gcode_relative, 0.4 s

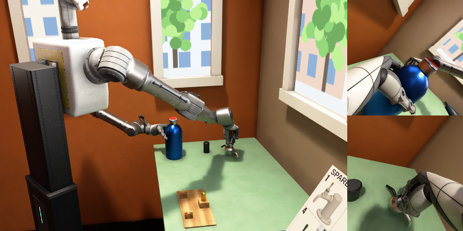R 819 -217 826, 0 0 -100, 98 20 0, 18, tips 16 34 133, 26 68 135, 7 69 134, -11 44 65. L 590 -4 895, -8 -98 -17, -100 8 0, 90, tips 10 5 135, 25 -101 135, 7 -102 136, -11 -103 131. Base. Camera -555 -1196 1564, 66 68 -32, 71 -70 -3

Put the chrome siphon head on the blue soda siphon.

T1 G91 G1 X-0.6 Y0.1 Z17.7 A0.0 B0.0 C0.0 S3.3
T1 M100 (thumb) 1.0 2.1 0.1
T1 M100 (index) -0.5 -1.0 0.7
T1 M100 (ring) 0.0 1.1 -2.8
T2 G91 G1 X0.0 Y0.0 Z0.0 A0.0 B0.0 C0.0 S74.7
